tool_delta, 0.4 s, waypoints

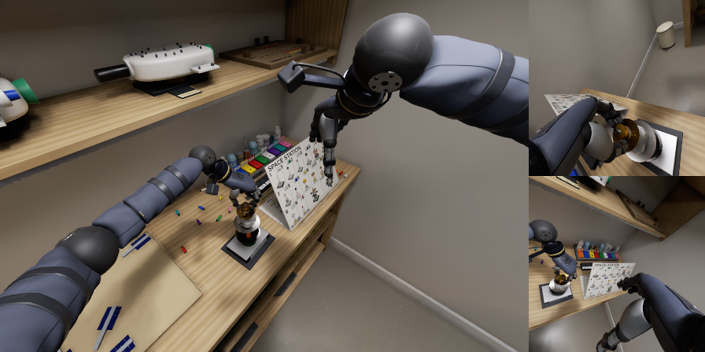R 114 249 362, 0 100 0, -3 0 100, 96, tips 15 -12 123, 21 106 124, 4 106 125, -13 107 122, -28 104 102. L -63 545 486, -1 100 0, -98 -1 -21, 30, tips 15 -25 125, 25 -69 125, 6 -70 125, -10 -40 59, -22 -39 53. Base. Head -2 41. Camera 776, 0 65 76, 100 0 0

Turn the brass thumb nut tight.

R499500500 L501499501501500415502t500501500i499499500r500500505l500500503 B500500500
